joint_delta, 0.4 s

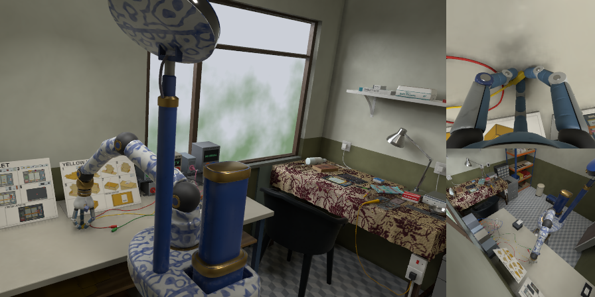R joints -18 61 2 72 5 48 -35, 590 210 16, -5 9 -100, 63 77 4, 14, tips 0 -15 146, 14 8 145, -12 7 146. Torso joints 527. Base. Camera -875 604 818, 75 -61 -26, -61 -79 9

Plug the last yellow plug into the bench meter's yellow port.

R629540607465574547374487t500504498i496499499m505497497 B500500500
